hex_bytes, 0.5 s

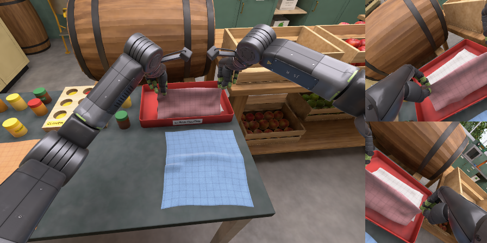R 146 388 539, -3 100 -1, -15 0 99, 0, tips 14 44 122, 23 51 126, 5 46 125, -13 47 122, -28 49 109. L -65 395 516, 10 99 0, 8 0 -100, 6, tips 15 -41 124, 20 -54 124, 4 -69 126, -12 -51 120, -28 -62 109. Base. Head -3 42. Camera 512, 0 73 68, 100 0 0

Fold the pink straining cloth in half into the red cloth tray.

7E48EF8AF800800800FFF8008008008008008008008008008008008008008008007F57108AB8107FD802FFF800800800800800800800800800800800800800800800800800800800800
